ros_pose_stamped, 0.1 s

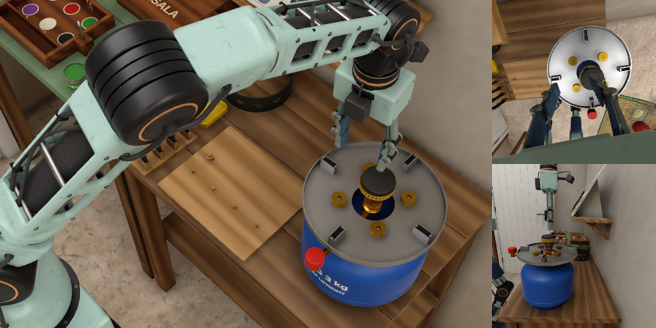R 556 -163 327, 4 0 -100, 17 -99 0, 64. Camera -5 -518 1214, 38 43 -82, 73 -68 -2
pose: {position: {x: 0.5563, y: -0.1630, z: 0.3275}, orientation: {x: 0.996, y: 0.084, z: 0.022, w: 0.000}}
gripper: {position: 0.0636}

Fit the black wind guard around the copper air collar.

pose: {position: {x: 0.5592, y: -0.1089, z: 0.3238}, orientation: {x: 0.997, y: 0.057, z: 0.049, w: -0.001}}
gripper: {position: 0.0236}
